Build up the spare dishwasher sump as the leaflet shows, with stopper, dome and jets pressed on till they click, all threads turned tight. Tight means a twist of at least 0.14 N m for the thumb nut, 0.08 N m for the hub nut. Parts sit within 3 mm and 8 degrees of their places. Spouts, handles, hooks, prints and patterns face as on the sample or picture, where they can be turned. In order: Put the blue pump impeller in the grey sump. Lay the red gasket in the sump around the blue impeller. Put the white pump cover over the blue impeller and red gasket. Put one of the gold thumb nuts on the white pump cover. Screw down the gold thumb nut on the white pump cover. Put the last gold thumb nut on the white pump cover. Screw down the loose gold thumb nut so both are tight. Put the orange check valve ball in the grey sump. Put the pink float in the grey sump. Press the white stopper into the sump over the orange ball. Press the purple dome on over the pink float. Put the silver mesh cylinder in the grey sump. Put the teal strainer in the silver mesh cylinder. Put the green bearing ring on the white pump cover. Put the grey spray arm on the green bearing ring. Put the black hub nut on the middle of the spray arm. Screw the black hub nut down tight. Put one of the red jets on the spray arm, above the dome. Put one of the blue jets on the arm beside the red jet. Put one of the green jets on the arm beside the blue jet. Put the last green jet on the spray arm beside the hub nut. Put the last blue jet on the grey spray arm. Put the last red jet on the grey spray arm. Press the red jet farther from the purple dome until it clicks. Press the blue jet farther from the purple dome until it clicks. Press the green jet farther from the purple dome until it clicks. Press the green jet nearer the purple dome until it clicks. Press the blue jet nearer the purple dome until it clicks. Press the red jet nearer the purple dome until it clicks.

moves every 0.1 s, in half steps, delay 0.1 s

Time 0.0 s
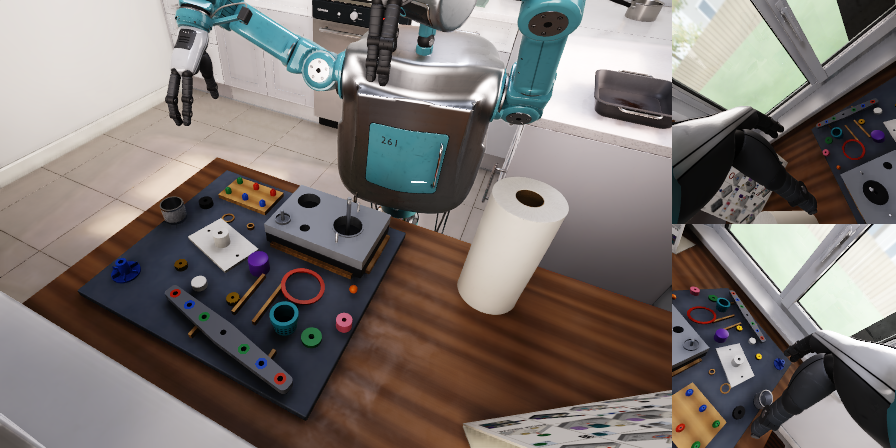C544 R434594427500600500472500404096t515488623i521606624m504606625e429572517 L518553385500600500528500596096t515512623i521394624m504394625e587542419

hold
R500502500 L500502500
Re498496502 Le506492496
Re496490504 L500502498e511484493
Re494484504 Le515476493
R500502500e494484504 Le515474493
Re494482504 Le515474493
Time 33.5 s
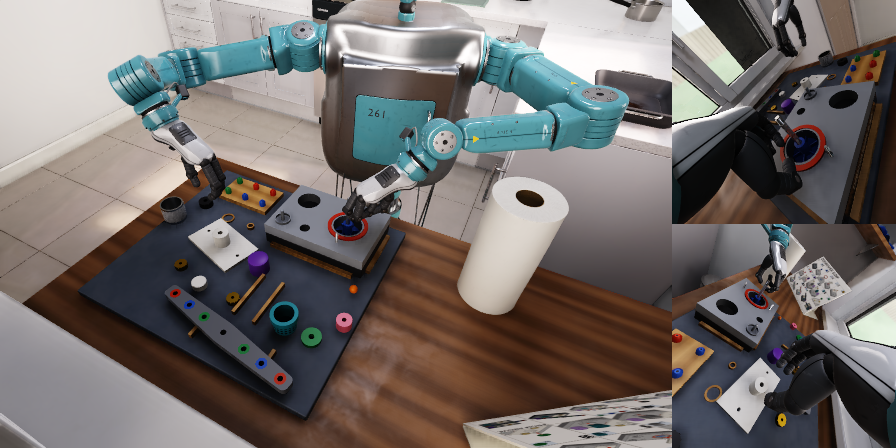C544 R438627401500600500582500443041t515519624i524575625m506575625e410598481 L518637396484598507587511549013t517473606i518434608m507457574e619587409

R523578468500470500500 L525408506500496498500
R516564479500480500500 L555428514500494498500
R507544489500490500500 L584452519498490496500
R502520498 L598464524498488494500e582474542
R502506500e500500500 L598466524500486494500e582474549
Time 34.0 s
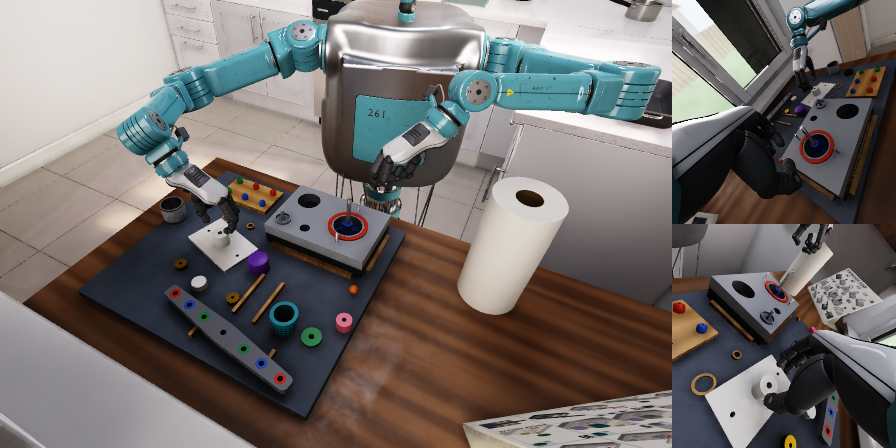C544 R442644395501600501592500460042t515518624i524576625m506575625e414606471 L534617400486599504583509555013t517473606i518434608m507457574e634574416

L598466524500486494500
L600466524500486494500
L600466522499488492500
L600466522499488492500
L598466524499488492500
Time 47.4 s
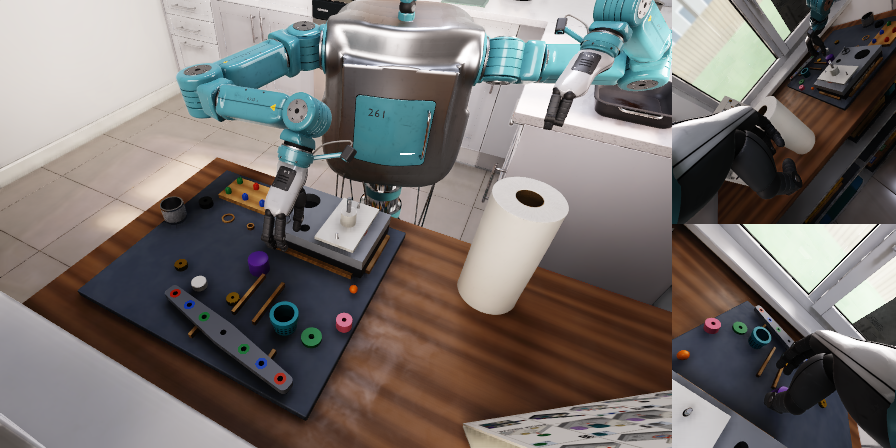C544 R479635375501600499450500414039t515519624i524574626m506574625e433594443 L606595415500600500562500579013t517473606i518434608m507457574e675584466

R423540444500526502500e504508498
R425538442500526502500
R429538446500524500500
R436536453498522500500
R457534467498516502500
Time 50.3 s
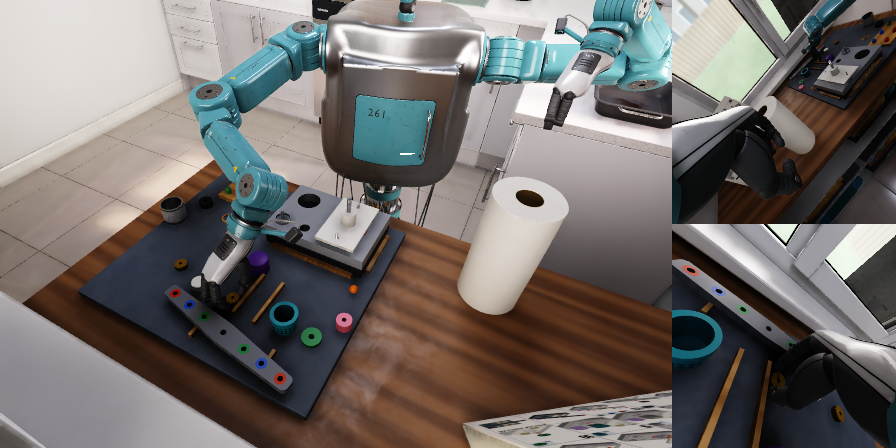C544 R454656358500600500427501432021t515528624i523564625m506564626e438603440 L606595415500600500562499579013t517473606i518434608m507457574e675584466

Rt500507499i500499500m500497499
Rt501509498i500498499m500496498
Rt501507498i499498499m500497499
R502492500500498500500i499497499m500496499
R504474502
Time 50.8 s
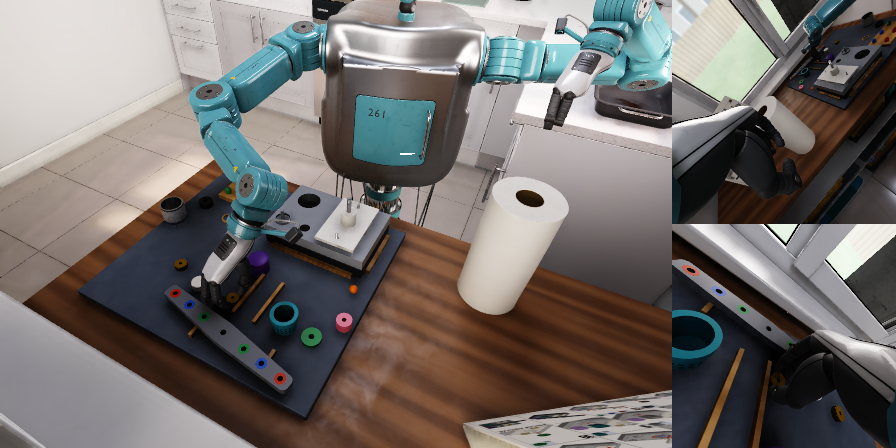C544 R454656358500600500427501431019t516530624i524564625m506564625e438603440 L606595415500600501562499579013t517473606i518434608m507457574e675584466

R515458513500490500500t500507498i499496499m500495498e485476507
R533452529500478500500t500508498e473474516
R548456542500470500500i500496499e470478521
R554462548500466500500t500509498
R556466550500464500500t501510498i500495499
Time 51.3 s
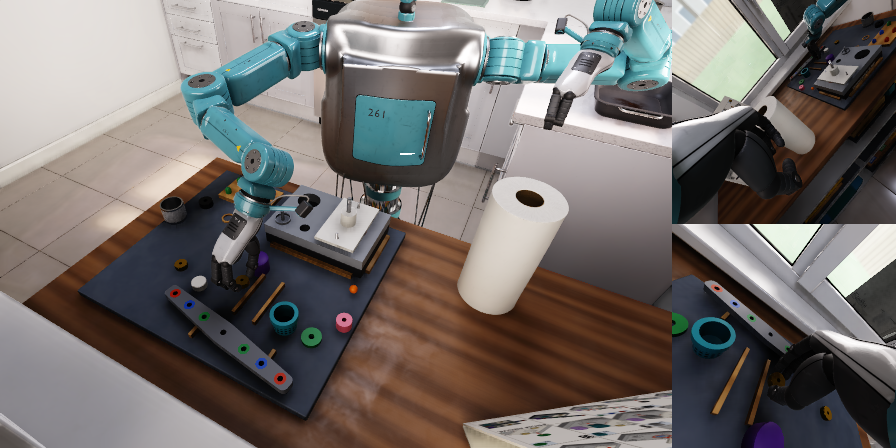C544 R462646364500600500440500420019t515529624i524564625m507563625e432597444 L606595415500600501562499579013t517473606i518434608m507457574e675584466

R556464548500464500500t501511497m499494498
R556464548502464500500
R556466550502464500500
R556466550500464500500i499495498
R556464548500464498500
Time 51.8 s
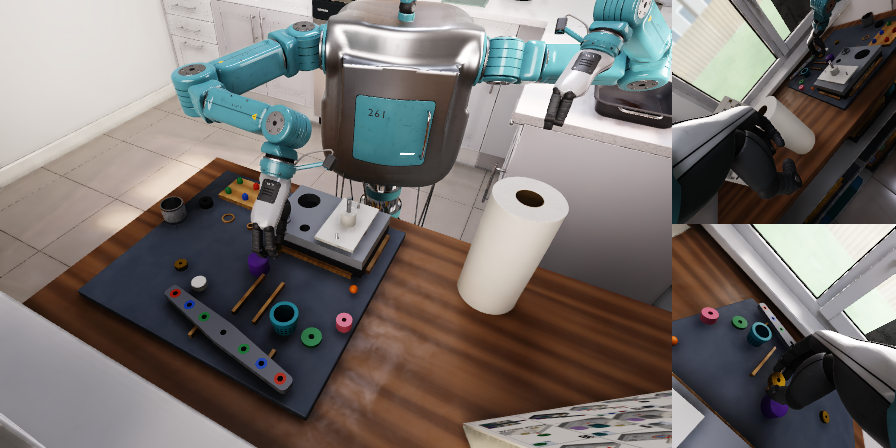C544 R477637377500600500469500405018t515530624i524563625m506563625e427594448 L606595415500600501562499579013t517473606i518434608m507457574e675584466

R556464548502464498500e493480507
R556466548502464500500e496478502
R556466550500464500500
R556466550500464500500
R556464548502464500500
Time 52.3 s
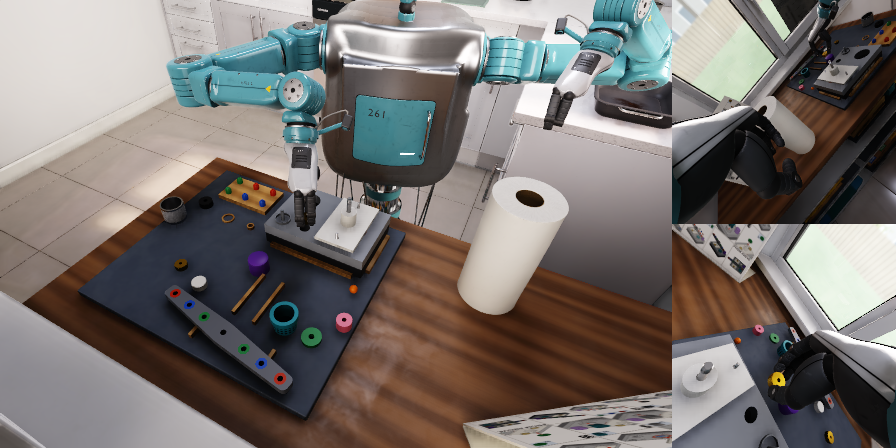C544 R492628390500600499502499400018t515530624i524563625m506563625e427590448 L606595415500600501562499579013t517473606i518434608m507457574e675584466

R556464548502464500500
R556466548500464500500
R556470550500464500500
R556484550502464500500
R554504548502464498500
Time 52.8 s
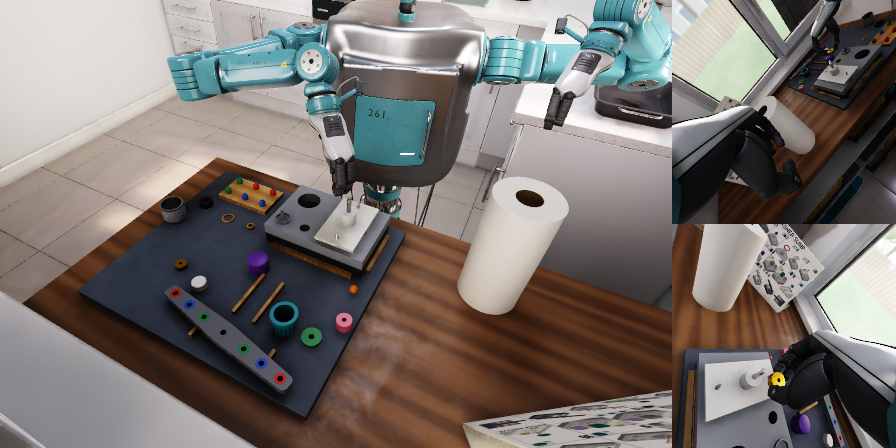C544 R507619403500600499534500406018t515530624i524563625m506563625e430586445 L606595415500600500562499579013t517473606i518434608m507457574e675584466

R545534540500470498500e507514493
R530566526500482500500
R515574513500490500500
R506560505
R500534500
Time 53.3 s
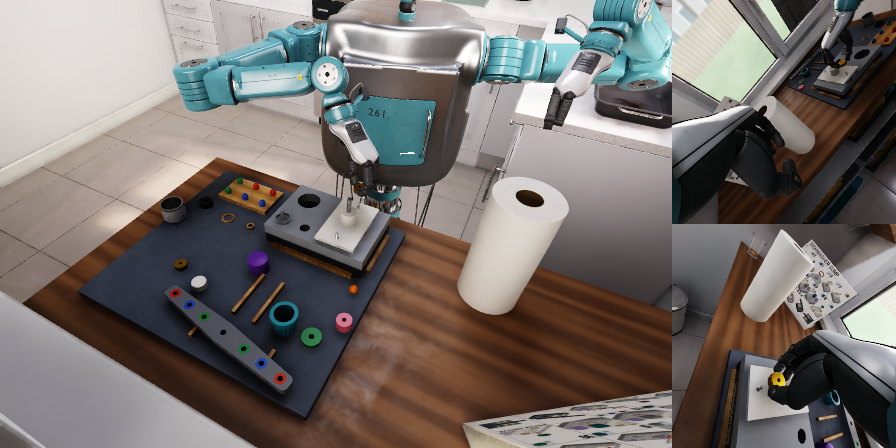C544 R516632410500600500552500415018t515530624i524563625m506563625e431594444 L606595415500600501562499579013t517473606i518434608m507457574e675583466

R500514500
hold
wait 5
R500502500
R500508500
R498512500
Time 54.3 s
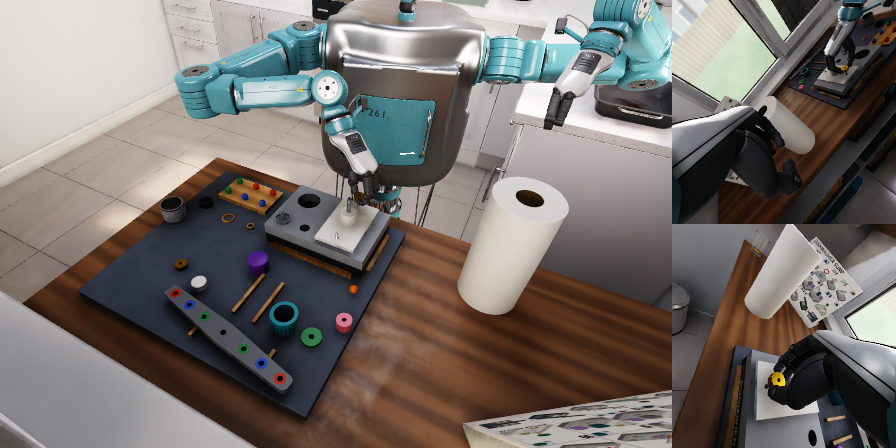C544 R516635410500600499552500415018t515530624i524563625m506563625e431595445 L606595415500600500562499579013t517473606i518434608m507457574e675583466

R498512500502502500500
R500512500
R500512500500500500500
R500510500
R500510500
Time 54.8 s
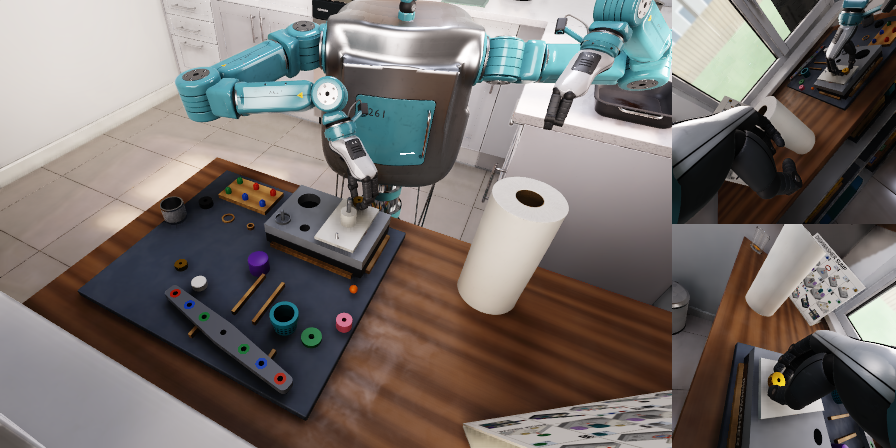C544 R516638410500600500551500414018t515530624i524563625m506563625e431597445 L606595415500600501562499579013t517473606i518434608m507457574e675583466

R500512500
R500512500
R500510500
R500498500
R500498500
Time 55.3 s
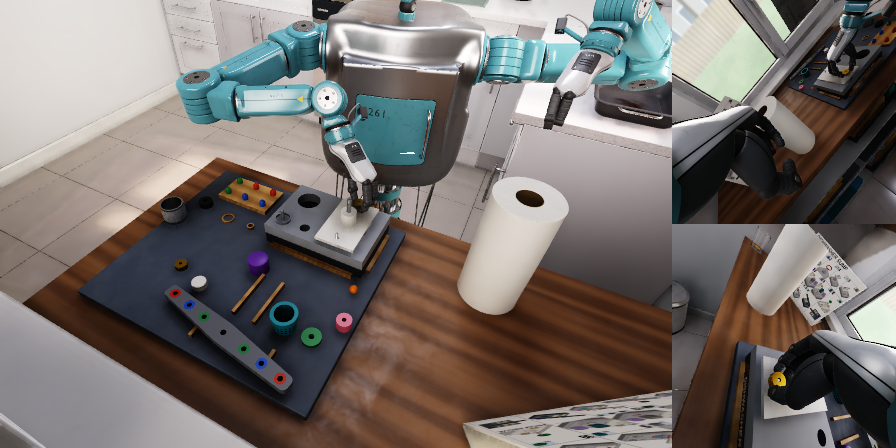C544 R516640410500600499552499414018t516530624i524563625m506563625e431598445 L606595416500600500562500579013t517473606i518434608m507457574e675583466

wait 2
Ri498494499m501495498
hold
Rt500505499i499497499m500497499
Rt500501500i501500500m499500500
Rt500499500i501501500m499501500
Rt500499500i501502500m500502500
Rt500498500i500502500m500502500
Rt500497500i500503500m500503500
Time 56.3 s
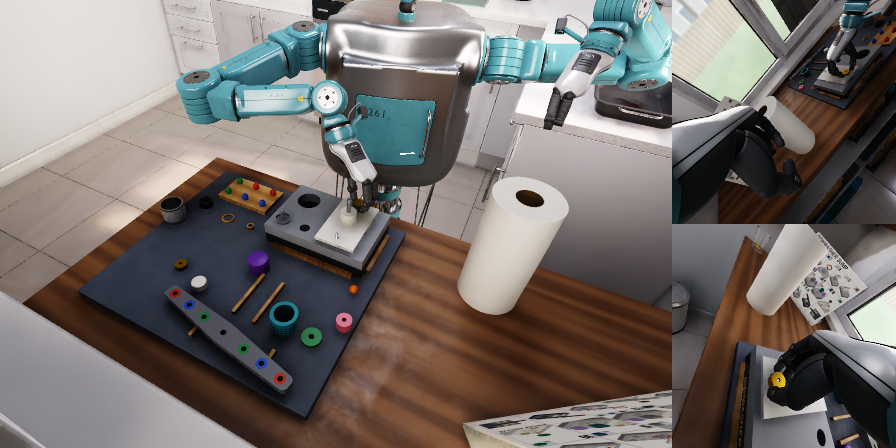C544 R516639410500600500552500414022t515528624i524565625m506565625e431598445 L606595415500600500562499579013t517473606i518434608m507457574e675583466

Rt500492500i500508500m500509500
hold
hold
hold
Ri499501500
hold
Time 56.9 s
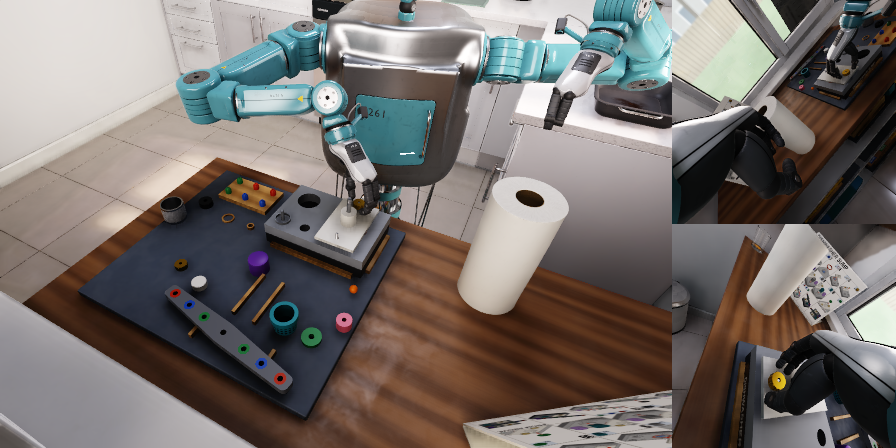C544 R516639410500600500552500414039t515520624i524573625m506574625e431598445 L606595415500600500562499579013t517473606i518434608m507457574e675583466

R502502496498500498500m501500500
R507504487494500497500
R515504487492500495500
R526502494
R532502495
R531502485
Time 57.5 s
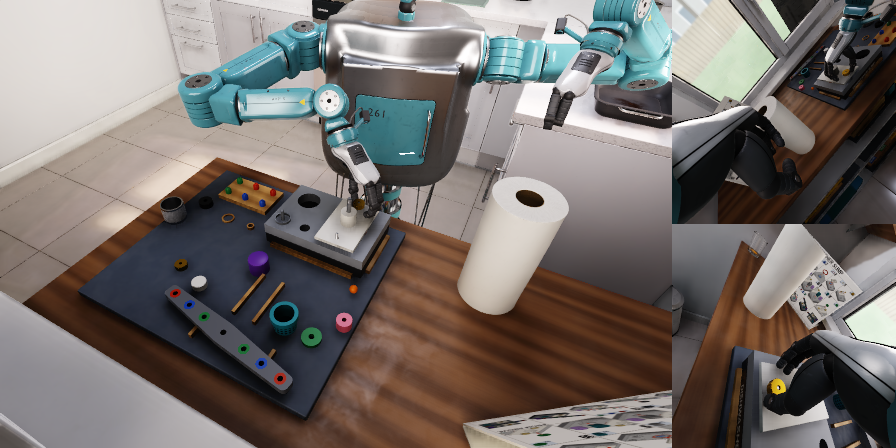C544 R520640408503600496552495415042t515516624i523574625m507574625e434600443 L606595416500600500562499579013t517473606i518434608m507457574e675583466

R522500474t500504500
R507500465t499505500
R491500467t497505500
R476500472t495504500
R466500483t493500500
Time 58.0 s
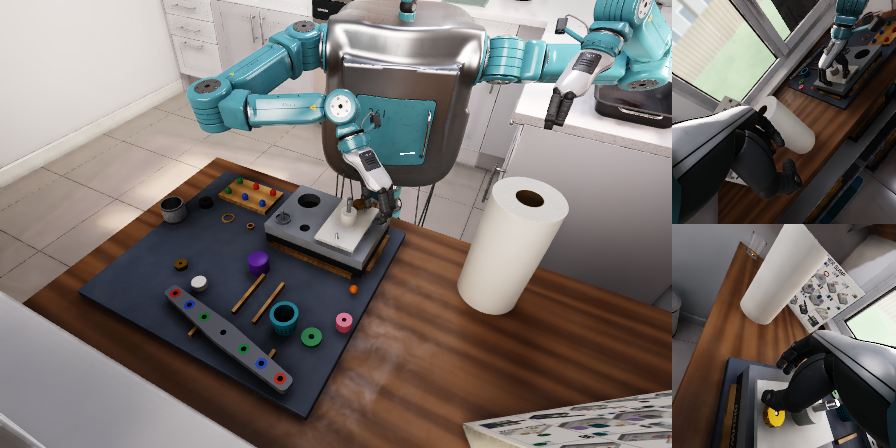C544 R523640402503600496551495414037t520522624i523574625m507574625e437600440 L607595416500600500562500579013t517473606i518434608m507457574e675583466

R462502499t493496500
R467502517t495493500
R476502528t498492501
R493502533t500493501
R509500531t501495501
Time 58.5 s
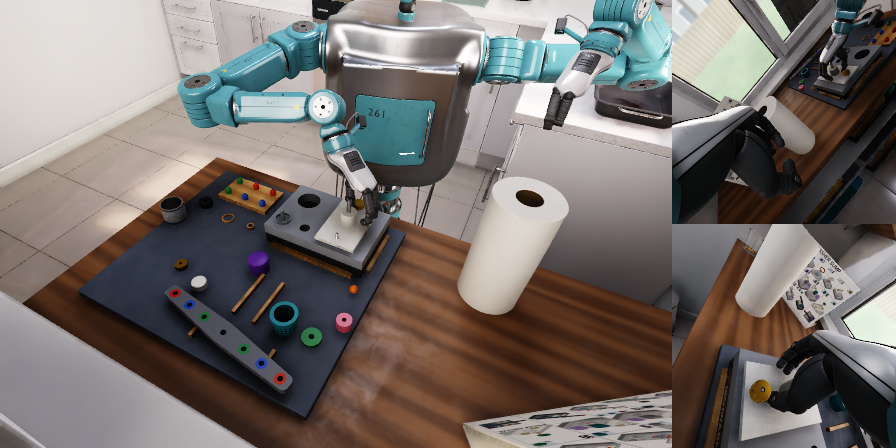C544 R516640403503600496551495414037t511522624i523574625m507574625e431600446 L606595415500600501562499579013t517473606i518434608m507457574e675583466

R520500524t502497500e511494489
R529500514t503499500
R532500499t504501500
R531500485t504503500
R520500474t502505499
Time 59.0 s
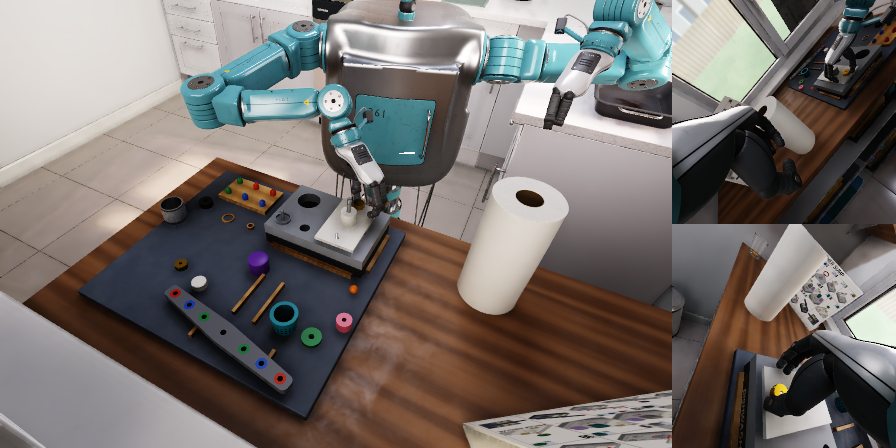C544 R521640408503600496552495414044t514514625i523574625m507574625e434600443 L606595416500600500562499579013t517473606i518434608m507457574e675583466

R505500465t500506499
R491500467t498506499
R476500472
R467500485t493501500
R460502499t493497501
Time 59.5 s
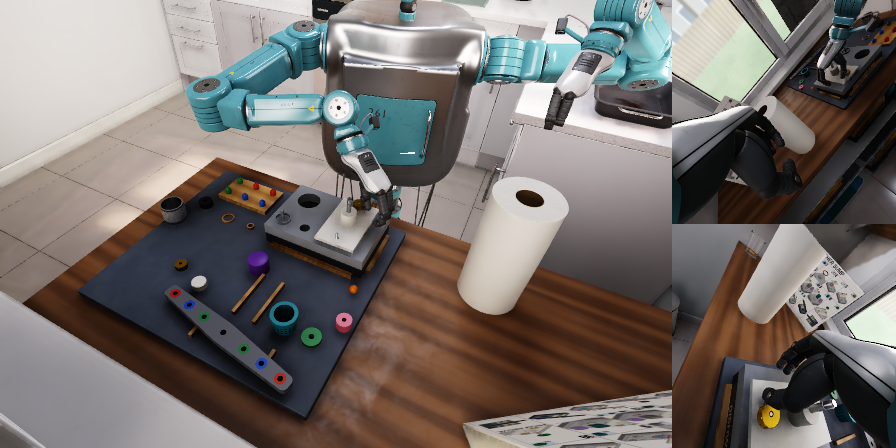C544 R521640400503600496551495414033t520526623i523574625m507574625e435600442 L607595415500600501562499579013t517473606i518434608m507457574e675583466

R467502515t494493501
R476502528t497492501
R493502533t499492501
R507500534t501494501
R520500524
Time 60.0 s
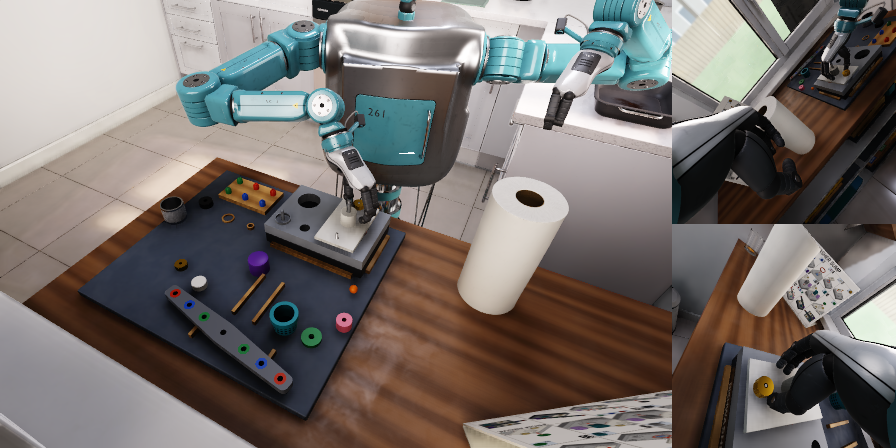C544 R516640405503600496551495414040t511519624i523574625m507574625e430600446 L606595415500600501562499579013t517473606i518434608m507457574e675583466

R529500514t503499500
R532500499t503502500
R529500486t503503500
R520500474t502505499e521492482
R507500465t500506499
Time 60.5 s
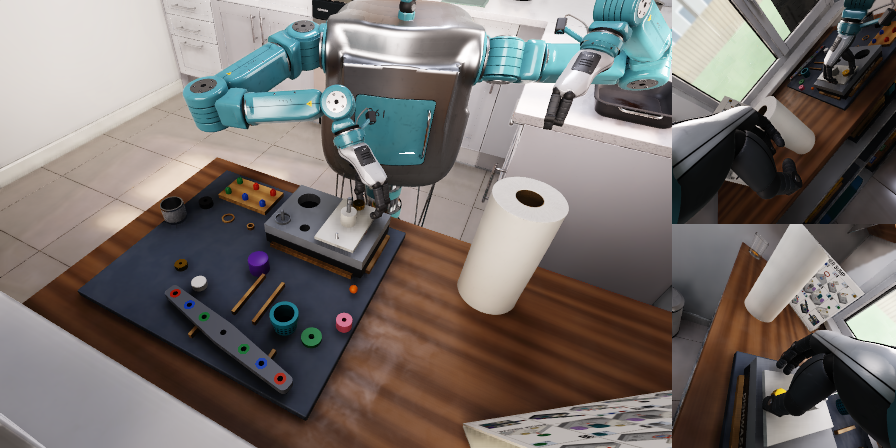C544 R523640406503600496552495414044t516514625i523574625m507574625e437600441 L606595416500600500562499579013t517473606i518434608m507457574e675583466

R491498465t498507499
R475500470
R464500483t494501500
R462502499t493497500
R467502515t494494501
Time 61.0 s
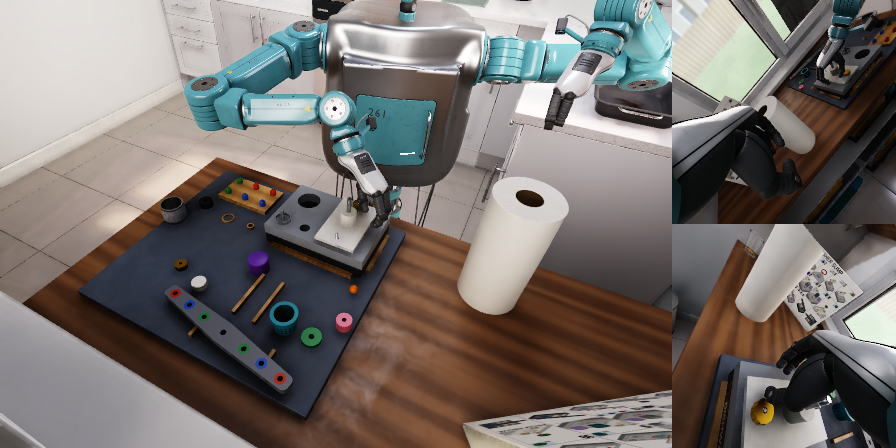C544 R519640400503600496551495414032t516527623i523574625m507574625e433599443 L607595415500600501562499579013t517473606i518434608m507457574e675583466

R478502528t497492501
R493500533t500493501
R507500532t501495501
R520500524t503496501
R529500514
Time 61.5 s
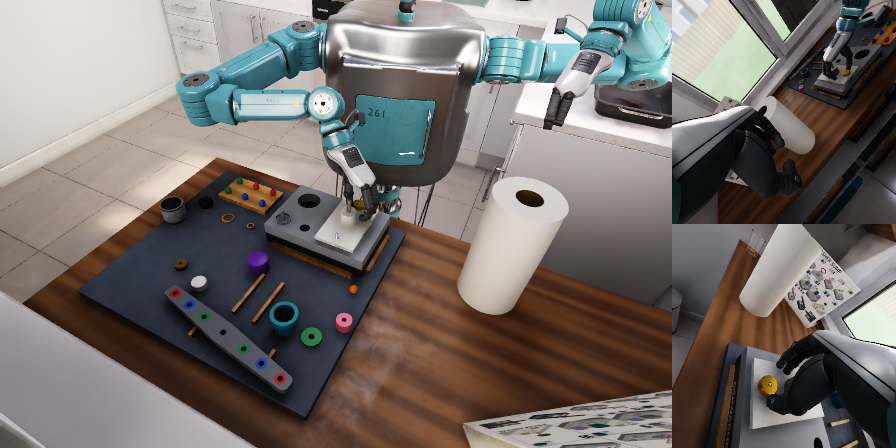C544 R517640407503600496551495414041t511517624i523574625m507574625e431600445 L606595415500600500562499579013t517473606i518434608m507457574e675583466

R532500499t503500500
R529500486t503502500
R520500474t502505500
R507500465t501506499
R491500465t498507499
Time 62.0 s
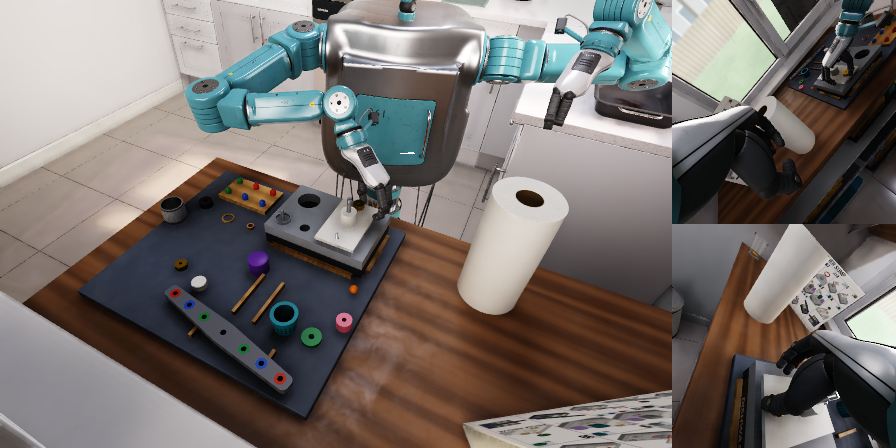C544 R523640406503600496552495414045t518514625i523574625m507574625e437601441 L606595416500600500562499579013t517473606i518434608m507457574e675583466

R476500472t496506499
R464500483t492503499e475490518
R462500499t493498500
R467502515t494495501
R478502528t497493501
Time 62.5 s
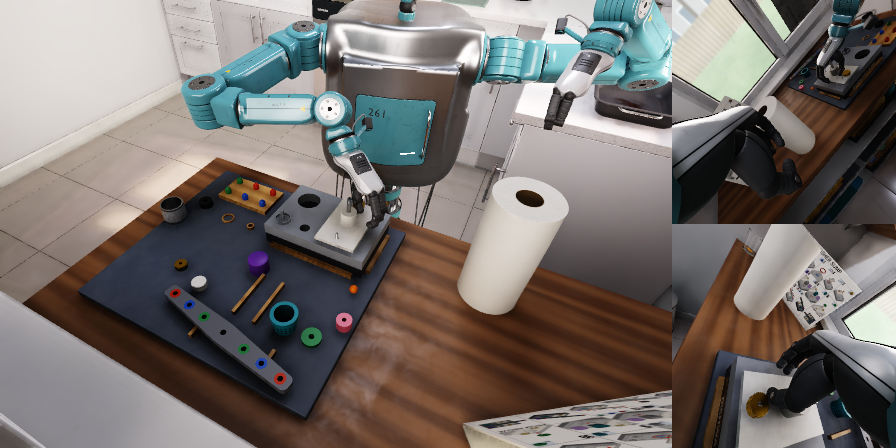C544 R518640400503600496551495414033t515526623i523574625m507574625e433599443 L606595415500600500562499579013t517473606i518434608m507457574e675583466

R493502533t499494501
R509500531t501495500
R510500527502500502500t502497500
R502502522508500505500t503499500
R493502515508500505500t503501500
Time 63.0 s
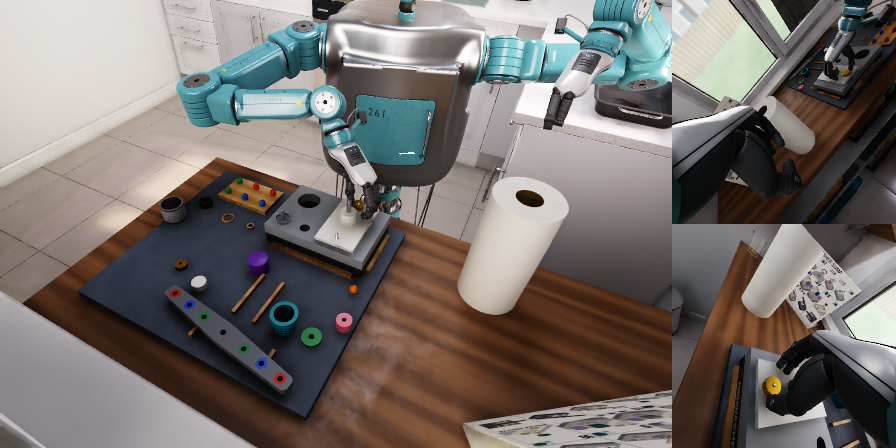C544 R517640408503600496552495414041t512517624i523574625m507574625e431600446 L606595415500600501562499579013t517473606i518434608m507457574e675583466

R495500506504500504500t502502500
R498500502
hold
hold
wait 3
R505498492496500496500
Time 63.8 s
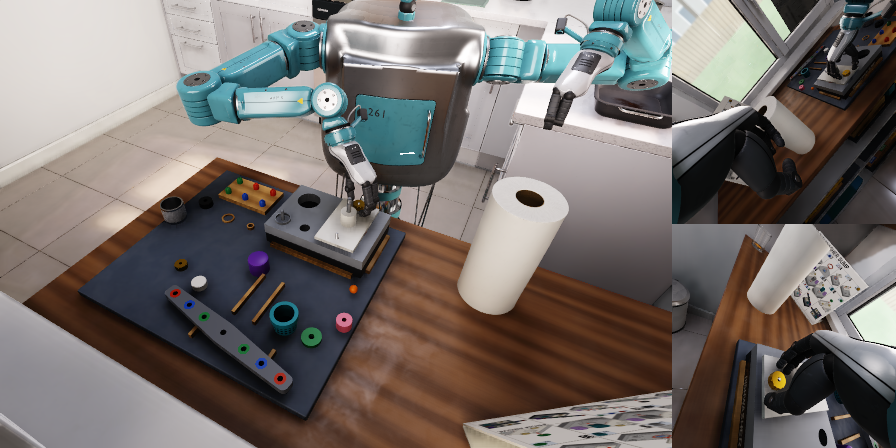C544 R516641410500600500552500414040t515519624i523574625m507574625e431599445 L606595415500600500562499579013t517473606i518434608m507457574e675583466

R513496487492500495500
R523498490494500495500
R530500498
R531500491
R526500480t501504500
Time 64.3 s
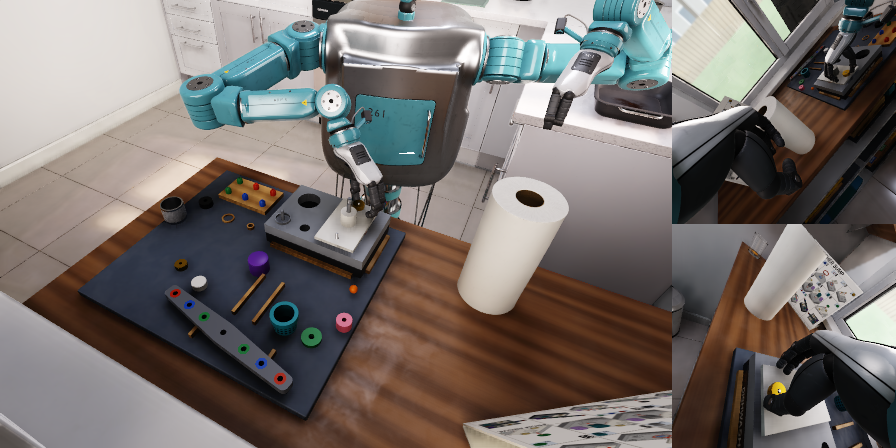C544 R521640408503600496552495414043t515516624i523574625m507574625e435601442 L606595416500600500562499579013t517473606i518434608m507457574e675583466

R514500471t500505500
R501500466t498506500
R485500469e494490502
R474500476t495502499
R465502491t495499500
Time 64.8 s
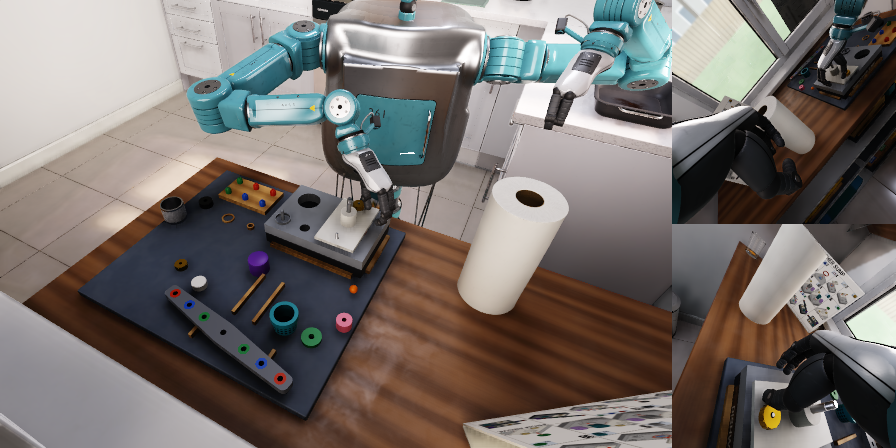C544 R522640401503600496551495414035t518524624i523574625m507574625e436600441 L607595415500600500562499579013t517473606i518434608m507457574e675584466

R464500505t495496500
R471500518t497495500
R482502528t499493501
R497502532
R511500531t502495501
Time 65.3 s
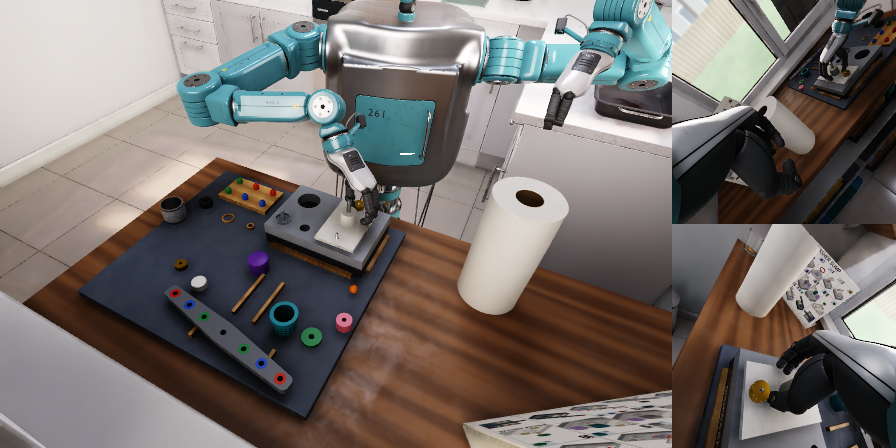C544 R515640404503600496551495414038t512521624i523574625m507574625e430600446 L606595415500600500562499579013t517473606i518434608m507457574e675584466

R524500524t503497500
R531500514t504499500
R532500497t504501500
R529500484t503503500
R518500474t502504500
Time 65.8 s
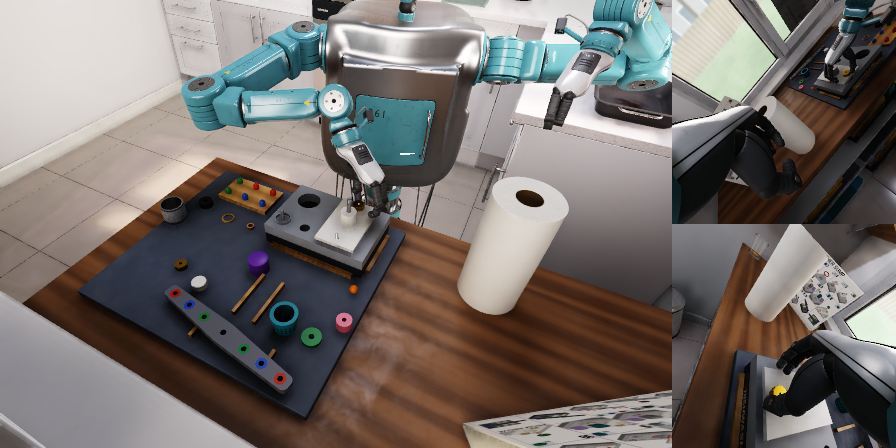C544 R522640407503600496552495414044t516515625i523574625m507574625e436601441 L606595416500600500562499579013t517473606i518434608m507457574e675584466

R505500467t500505500
R491500467t499505499
R478500472t496505499
R467500485t493502499
R464500499t493499500e472490522
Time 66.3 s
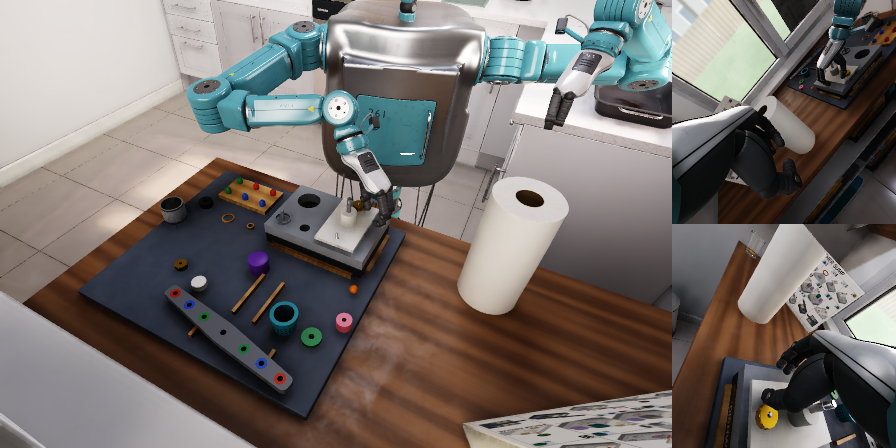C544 R521640400503600496551495414035t519524624i523574625m507574625e435600442 L607595415500600501562499579013t517473606i518434608m507457574e675584466

R469502515t495496501
R476502526t497494501
R491502533t499494501
R505500532t501494501
R518500527t503496501
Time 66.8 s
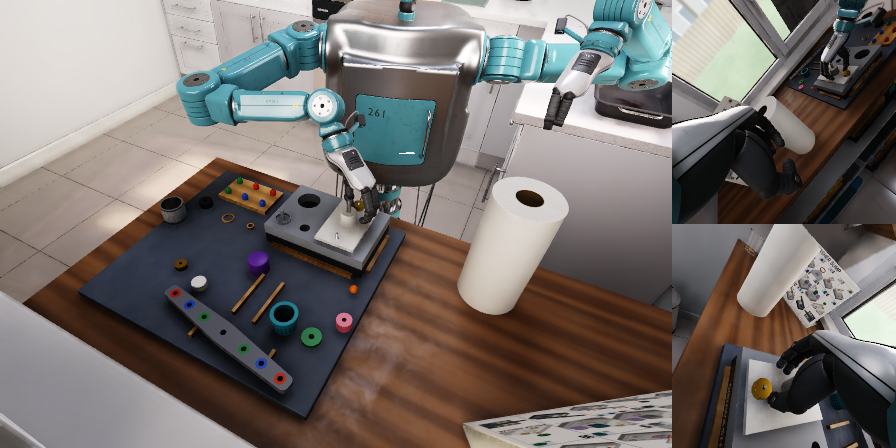C544 R516640405503600496552495414039t510520624i523574625m507574625e430600446 L606595415500600501562499579013t517473606i518434608m507457574e675583466

R528500518t504498500
R532500503t505500500
R531500489t504502500
R522498476t503503500
R512498469t501504500
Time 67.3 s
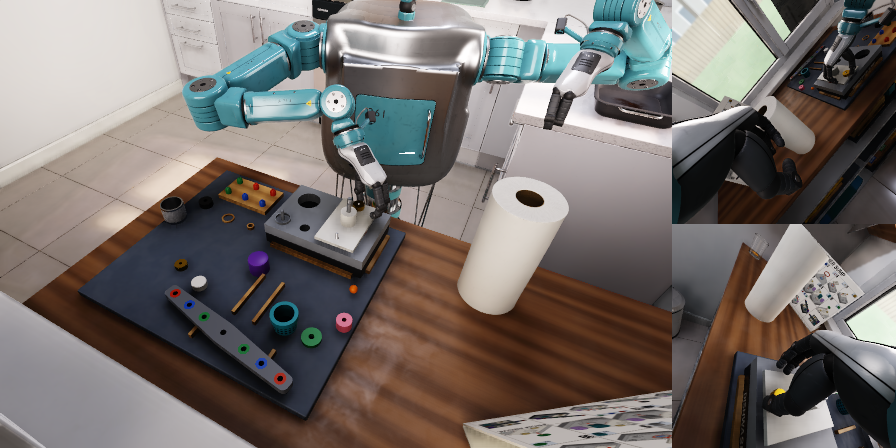C544 R523640407503600496552495414044t516515625i523574625m507574625e436601441 L606595415500600500562499579013t517473606i518434608m507457574e675583466

R497500468t499505499
R484502471t497505499
R470502478t494504499
R463502485t491502500
R471502488t491498500
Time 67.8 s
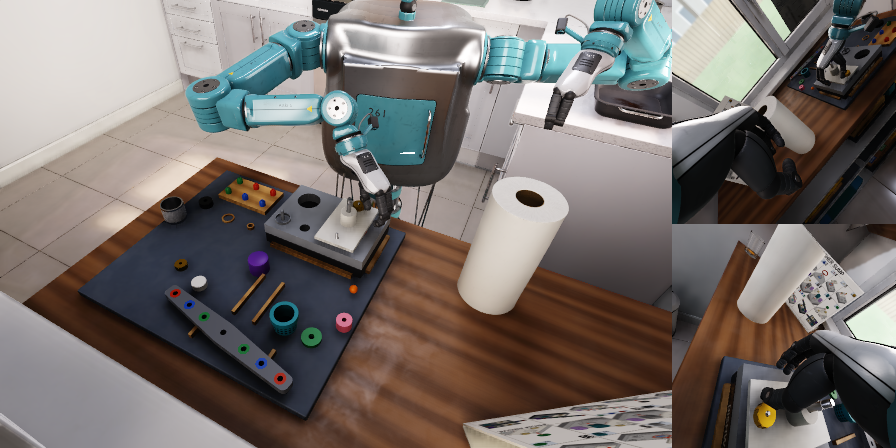C544 R521640400503600496551495414034t519525623i523574625m507574625e434600442 L607595415500600500562500579013t517473606i518434608m507457574e675583466

R481502488t494496501
R480500502t499497500
R474500520t502498500e474490522
R477500536
R489500543
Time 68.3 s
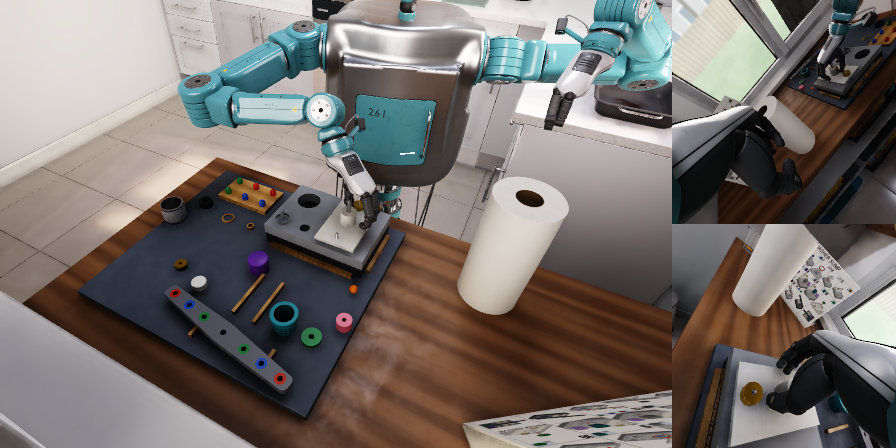C544 R514640401503600496551495414039t514520624i523574625m507574625e429599447 L606595415500600501562499579013t517473606i518434608m507457574e675583466

R508502544504500504500
R519502537511500507500
R518502521
R509500507
hold
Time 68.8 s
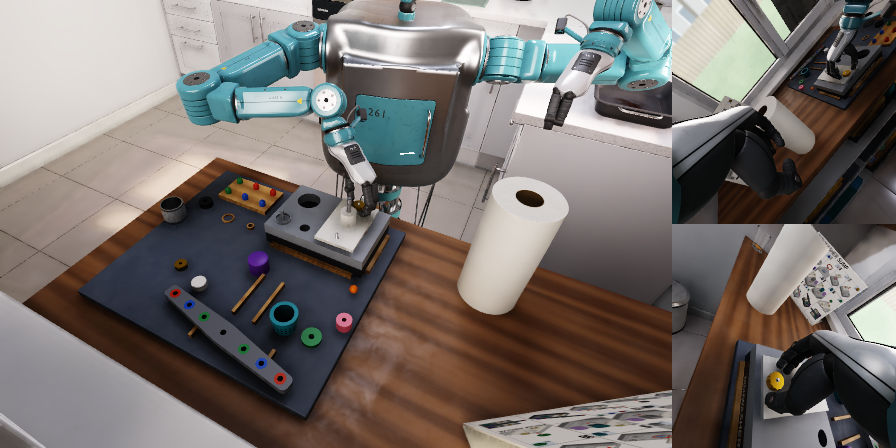C544 R516641410500600500552500414039t514520624i523574625m507574625e431599445 L607595415500600501562499579013t517473606i518434608m507457574e675583466

hold
hold
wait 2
R500480500t501502500i500498500m500497500
R498458498t501503500i500499500m499498499
R494432497t501501500i500499500m500498500
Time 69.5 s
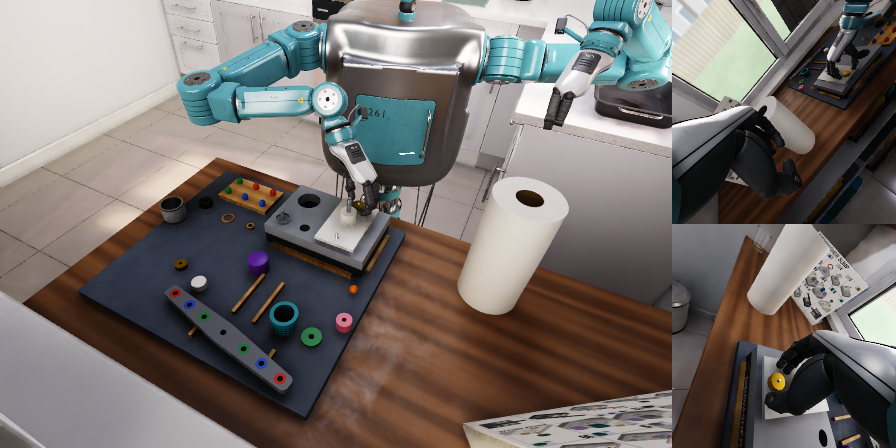C544 R516639410500600500552500414038t515520624i523573625m507574625e431598445 L606595415500600501562499579013t517473606i518434608m507457574e675583466

R483418493t500502500i500499500m500498500
R459426485500496500500t500506499i500497499m500497499
R432448477500492500500t500501500i501500500m500499500
R411482469500490500500t500499500i500500501m500501500
R405512466500490500500t500497501i500501501
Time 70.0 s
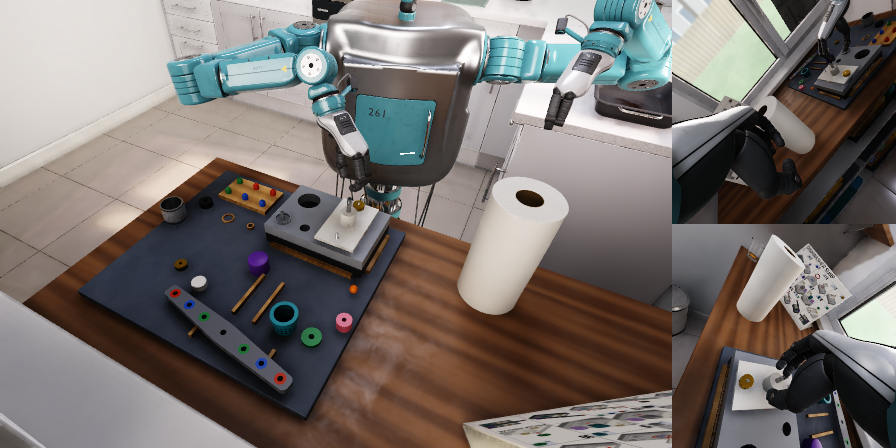C544 R508622407500600500554500416030t515525624i524571625m507570625e426589449 L607595415500600500562500579013t517473606i518434608m507457574e675583466

R403530466500490500500e453512566
R403532468500490500500
R403532468500488502500
R405532466500488502500
R405534466500490500500
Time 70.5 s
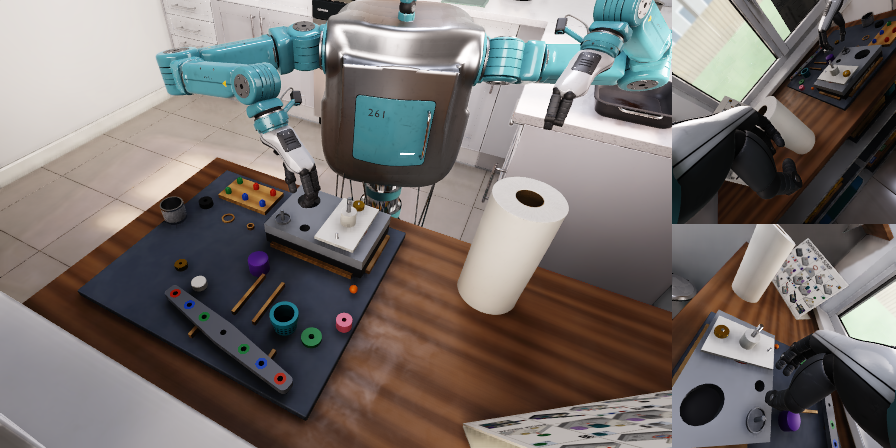C544 R480628398500600500563500422034t515522624i524572626m507571625e414593468 L606595415500600500562500579013t517473606i518434608m507457574e675584466

R403534468500490500500
R403534468500490502500
R403532466500490502500
R405532466498488502500
R405534466498488500500
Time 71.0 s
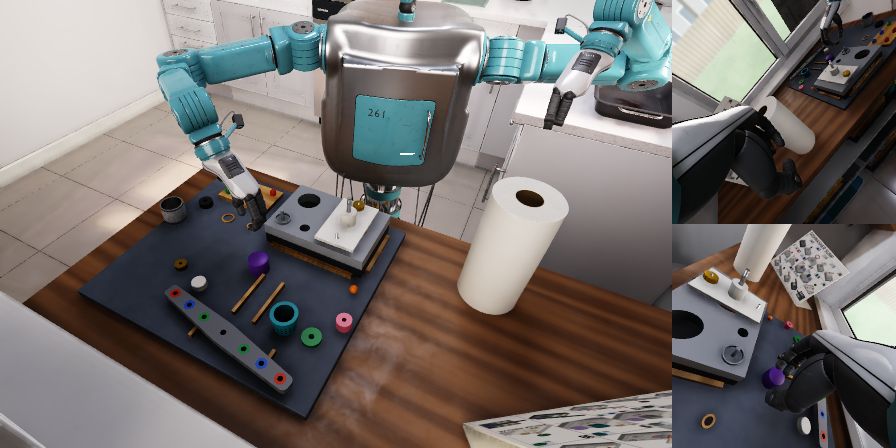C544 R454637389500600501570500428034t515522624i524572626m507571625e413597471 L606595415500600500562500579013t517473606i518434608m507457574e675584466

R405534468500490500500e510508479
R405532468500490502500e516506471
R409530467498490502500e521508462
R417532471498492502500e524512456
R440532479500494502500e523508462
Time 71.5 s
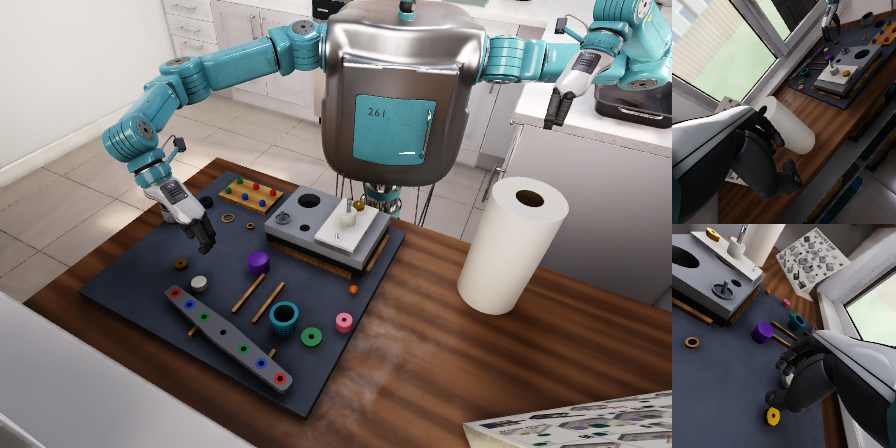C544 R432645382501600500576499435034t515522624i524572626m507571625e416599465 L606595416500600500562499579013t517473606i518434608m507457574e675583466

R467532489
R488520495
hold
R500500500
hold
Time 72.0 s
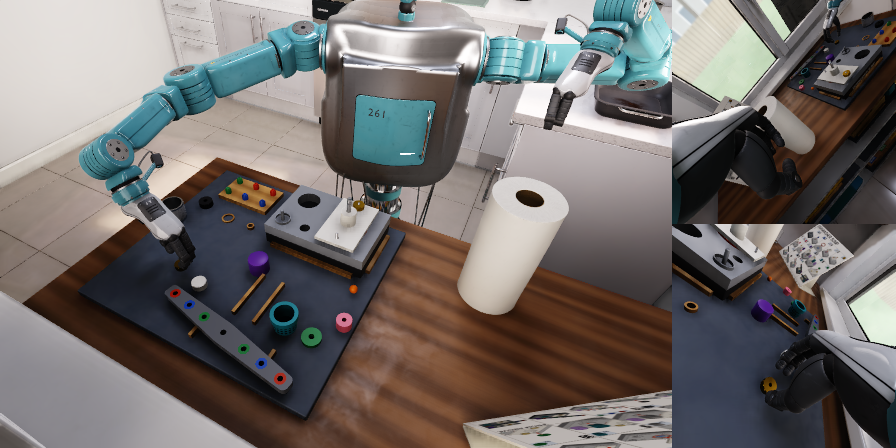C544 R423651379500600500578500437034t515522624i524572626m507571625e419601459 L606595415500600500562500579013t517473606i518434608m507457574e675584466

hold
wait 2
R500512500
R500524500500498500500
R500530500
R498526500
